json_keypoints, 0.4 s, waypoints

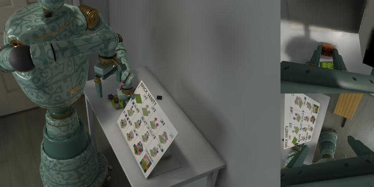R 465 -102 511, 0 0 -100, 0 -100 0, 110. L 291 257 35, 8 -8 -99, -66 -75 0, 31. Base. Camera 1122 -869 1302, -43 64 -63, 83 56 2
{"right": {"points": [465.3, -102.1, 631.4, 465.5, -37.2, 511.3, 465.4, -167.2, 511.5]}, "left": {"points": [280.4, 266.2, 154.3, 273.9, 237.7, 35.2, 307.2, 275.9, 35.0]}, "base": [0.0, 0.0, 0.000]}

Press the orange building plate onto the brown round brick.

{"right": {"points": [464.6, -102.4, 631.6, 464.9, -37.5, 511.5, 464.8, -167.5, 511.7]}, "left": {"points": [224.9, 214.5, 182.2, 237.2, 193.7, 62.9, 239.5, 234.3, 63.0]}, "base": [0.0, 0.2, 0.000]}
